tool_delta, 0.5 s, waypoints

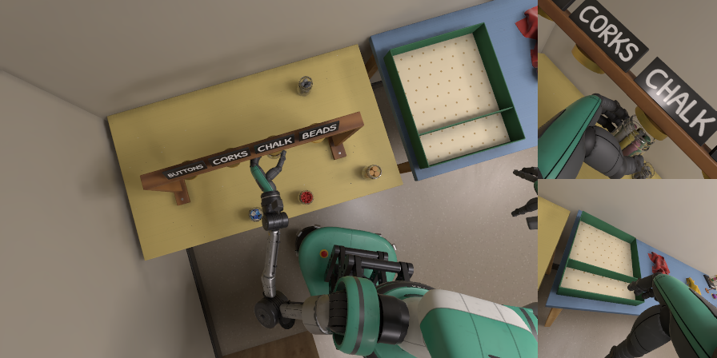R 694 895 21, 0 100 0, 14 0 99, 96, tips 15 -12 123, 21 106 124, 4 106 125, -13 107 122, -28 104 102. L 6 970 159, 44 20 87, 89 2 -45, 49, tips 15 -14 125, 20 -78 126, 4 -79 126, -13 -78 122, -28 -74 109. Base. Camera 1247, -1 100 7, 100 1 0

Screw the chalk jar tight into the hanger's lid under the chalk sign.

R500500500 L521499496502499500485t501474495i500515498m501509499r500504499l500500500 B500500500
